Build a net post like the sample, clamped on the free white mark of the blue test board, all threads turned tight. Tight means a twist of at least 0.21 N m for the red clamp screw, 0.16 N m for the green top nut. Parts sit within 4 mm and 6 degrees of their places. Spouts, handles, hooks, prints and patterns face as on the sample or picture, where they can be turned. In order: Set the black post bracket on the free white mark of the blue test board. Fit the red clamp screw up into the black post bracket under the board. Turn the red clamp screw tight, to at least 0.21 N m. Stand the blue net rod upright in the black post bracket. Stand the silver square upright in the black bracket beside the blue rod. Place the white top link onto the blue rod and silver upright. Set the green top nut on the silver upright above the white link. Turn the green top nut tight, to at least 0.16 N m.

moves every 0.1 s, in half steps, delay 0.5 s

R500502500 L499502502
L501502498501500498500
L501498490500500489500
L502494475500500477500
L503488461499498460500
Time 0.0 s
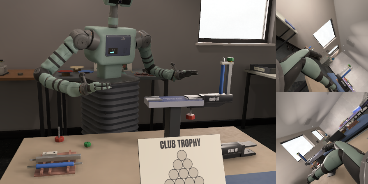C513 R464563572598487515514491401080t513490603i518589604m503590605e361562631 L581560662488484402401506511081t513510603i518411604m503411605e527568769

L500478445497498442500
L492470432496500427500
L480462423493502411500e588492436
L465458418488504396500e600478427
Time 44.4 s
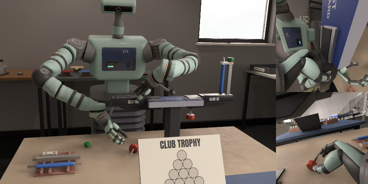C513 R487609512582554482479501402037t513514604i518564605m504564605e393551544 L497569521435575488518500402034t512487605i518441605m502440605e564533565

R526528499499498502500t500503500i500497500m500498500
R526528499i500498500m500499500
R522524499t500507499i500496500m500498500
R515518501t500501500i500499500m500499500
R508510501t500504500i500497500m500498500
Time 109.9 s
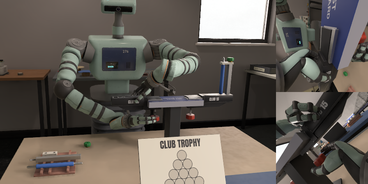C513 R518590525598486488486485402052t513508605i517573605m504571605e416568550 L498569521435575488518500402034t512488604i517441605m502441605e564533565

R499502502t500504500i500495500m500495500
R499502502498498499500i501500500m500495500
Ri500498500m500499500
R501500503500496500500t500513498i500490499m500496499
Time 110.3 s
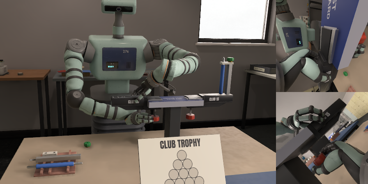C513 R519590525586486450449486415041t513513604i517567605m503566605e426580561 L498569521435575488518500402034t512488604i517441605m502441605e563533565

R499500502500486500500t501524493i499483496m500493497
R498500499500472500500t502528491i499480495m500490497
R499502497500466500500t503529490i500479494m500489497
R499502497500464500500i500480495
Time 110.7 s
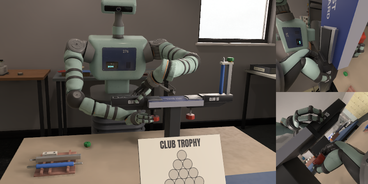C513 R518590525586486451449486415036t513515604i518565605m503563605e425580561 L498569521435575488518500402034t512488604i517441605m502441605e564533565

R501500498499462502500i500481495
R500500500499464502500t502532489i499482496m501492499
R504502501499474502500
hold
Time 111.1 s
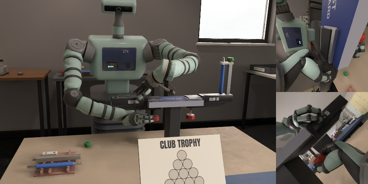C513 R518590525592485463461486409033t513516605i517562605m503562604e420576556 L498569521435575488518500402034t512488604i517441605m502441605e564533565

hold
Rt501526492i499486497m500494499
Rt500510498i500495499m500497499
Rt500499500i500501500m500501500
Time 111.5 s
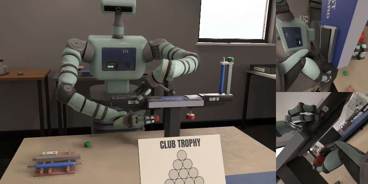C513 R517590524598485485483487402032t514516605i518561604m504560604e416569551 L498569520435575488518500402034t512488605i517441605m502441605e564533565

Rt500499500i500501500m500501500
Rt500498500i500501500m500502500
Rt500498499i500502500m500502500
R507500505500498500500t500494500i500505501m500505501
Rt500491500i499512501m500512501
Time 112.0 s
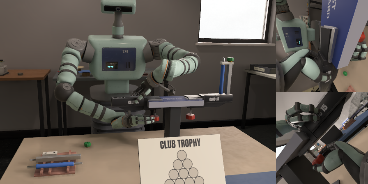C513 R517590524598486487485486402034t514515605i518562604m504561604e415569550 L497569520435575488518500402034t512488605i517441605m502441605e564533565

Rt499493500i499513501
Rt499497500i499507500m499505500
Ri500499500m499499500
Rt500501500i500495500
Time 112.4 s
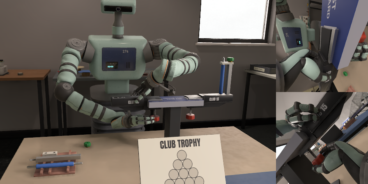C513 R518590524598486488487487402040t514512605i518565604m504565604e415568550 L498569521435575488518500402034t512488605i517441605m502441605e564533565

hold
hold
R493502502e498492493
R484502503e489490494
R469504504499500502500e472492494
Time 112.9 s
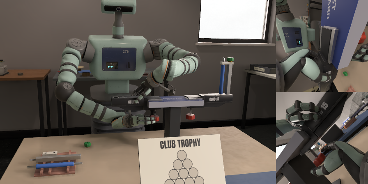C513 R518590524598486489487487402055t513506605i517575605m503573605e416568550 L498569521435575488518500402034t512488604i517441605m502441605e564533565

R452508504501500504500e456488493
R436508496502498511500e439470487
R422506485505496521500t500502500i500498500m500497500e426448482
R414504474506494530500t500507500i500492500m500495500e419424478
